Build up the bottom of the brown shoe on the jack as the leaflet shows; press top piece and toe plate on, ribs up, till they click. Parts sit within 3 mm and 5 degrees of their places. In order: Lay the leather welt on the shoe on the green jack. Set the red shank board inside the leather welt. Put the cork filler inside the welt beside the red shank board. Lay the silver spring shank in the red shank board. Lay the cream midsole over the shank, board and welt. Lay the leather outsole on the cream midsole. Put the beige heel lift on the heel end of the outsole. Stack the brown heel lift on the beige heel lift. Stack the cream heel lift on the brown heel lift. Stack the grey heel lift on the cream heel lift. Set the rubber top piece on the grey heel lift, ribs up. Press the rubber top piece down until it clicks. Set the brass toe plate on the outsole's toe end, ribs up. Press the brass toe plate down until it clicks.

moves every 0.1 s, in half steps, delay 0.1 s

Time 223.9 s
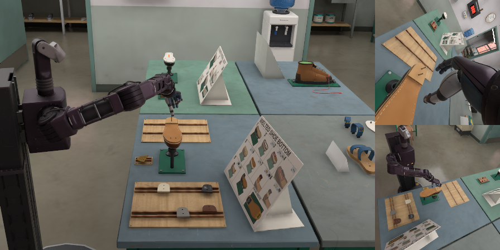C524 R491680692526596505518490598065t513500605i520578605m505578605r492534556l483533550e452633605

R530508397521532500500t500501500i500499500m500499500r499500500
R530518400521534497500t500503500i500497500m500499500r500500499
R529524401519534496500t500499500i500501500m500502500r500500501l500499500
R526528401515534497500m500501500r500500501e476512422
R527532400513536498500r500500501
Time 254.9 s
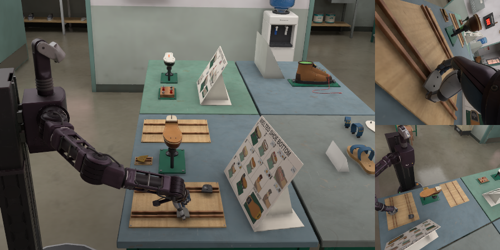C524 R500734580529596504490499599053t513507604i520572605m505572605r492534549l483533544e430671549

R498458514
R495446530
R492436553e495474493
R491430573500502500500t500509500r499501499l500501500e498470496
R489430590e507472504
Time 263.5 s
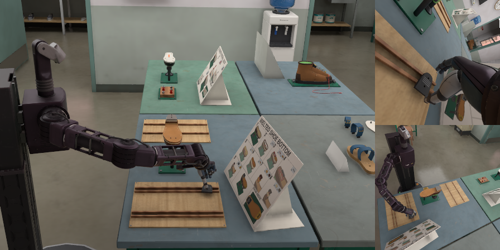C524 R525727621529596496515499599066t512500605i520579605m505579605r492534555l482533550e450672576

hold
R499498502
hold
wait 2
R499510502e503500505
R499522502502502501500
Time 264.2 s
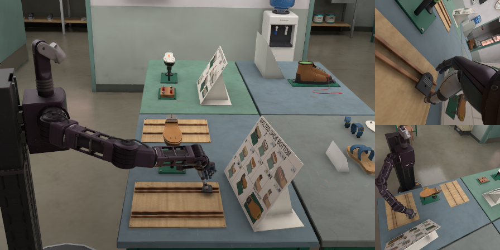C524 R525727621529596496515499599066t512500605i520579605m505579605r492534555l482533550e450672576

R499530502
R496528502500500500500
R496520502
R497512503
R499506502
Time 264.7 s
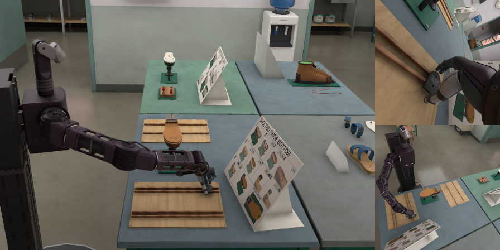C524 R525734621529596496515499599066t512500605i520579605m506579605r492534555l482533550e451675577

hold
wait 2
Rt500505500i500496500m500495500
hold
Ri500496500m500495500
Rt500504500i500496500m500495500
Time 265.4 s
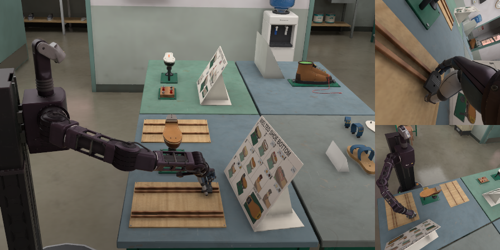C524 R525734621529596496515499599058t512504605i520575605m505574605r492534555l482533550e451676578

Rt500504500i500496500m500495500
Rt500504500i500496500m500495500
Rt500499500i500496500m500500499
Ri500496500
Rt500502500i500500499m500498500
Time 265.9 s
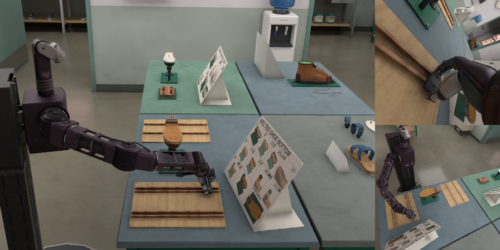C524 R525734621529596496515499599053t513505605i520570605m505571605r492534555l482533550e451676578

Rt501509500i500499500m500496500r500500499l500500499
Rt501512500i500498500m500495500r500500497l501500498
hold
Ri500495500m500494499l501500498
Rt500508499r500500498l501500498
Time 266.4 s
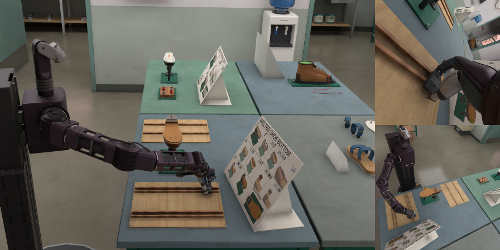C524 R525734621529596496515499599050t513508605i520571605m505570605r492534553l483533548e451676578

Rr500500498
Rr500500498l500500498
hold
R499496502t500509500r500500498l500500498
R499486502
R497474503
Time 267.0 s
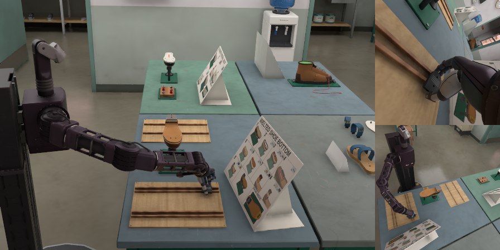C524 R525734621529596496515499599050t513507604i520570605m505569605r492534550l482533546e451676578

R494454508i499497500r500501498l500501499
R490438518500498500500
R483422535
R476414553500496500500e498444493
R467414569500496500500r500501499l500501499
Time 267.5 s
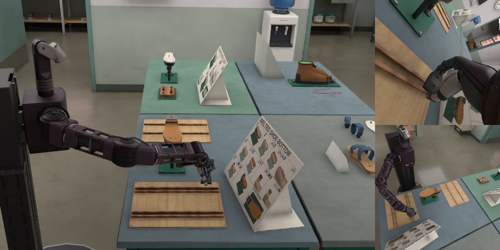C524 R523721625529596497515499599050t513507605i520570605m505569605r492534548l482534544e450667575

R463418581500494500500
R459426591500494500500
R458428593500494500500
R456434596
R454436597500496500500e510454540
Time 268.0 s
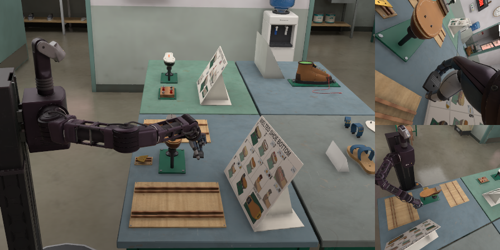C524 R514702645529596498510499599050t513507605i520570605m505569605r492535547l482535543e452655580

R454442600500494500500e511456549
R454444600500494500500e510454556
R455444603502494501500
R453446602502494501500
R452450603500494500500
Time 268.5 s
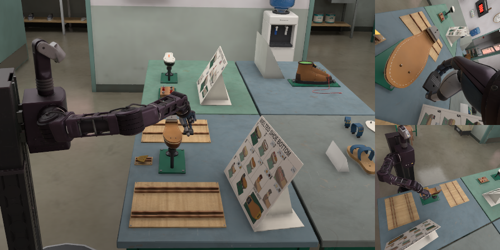C524 R504690667529596499507499600050t513507605i520570605m505569605r492535547l482535543e454647590

R453454605500494500500e502464575
R452460606
R451470608500496500500
R452488603500494500500
R458508593
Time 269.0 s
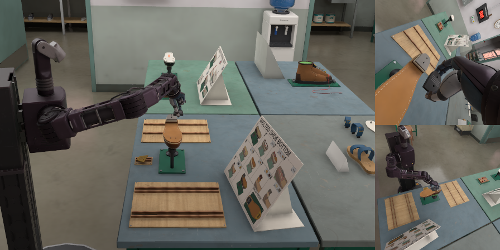C524 R493680692528596500503500600050t513507605i520570605m505569605r492535547l482535543e454639609

R470532566e496506551
R481546539501498498500
R491542514
R495530503
R497514500
